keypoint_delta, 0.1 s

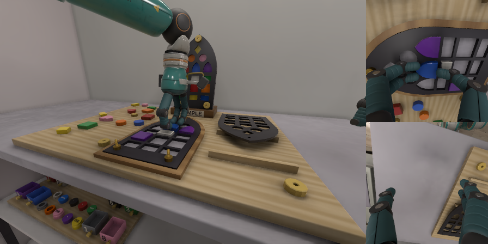R 314 50 165, 0 100 0, -100 0 6, 126, tips 0 -75 146, 12 74 147, -12 74 147. L -27 129 349, -5 99 -9, -36 -10 -93, 29, tips 0 25 130, 12 -20 131, -12 -22 131. Base. Camera 981, 0 31 95, 100 0 0

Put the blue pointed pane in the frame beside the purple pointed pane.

L500500500499500496502501504t500503500i500498500m500498500
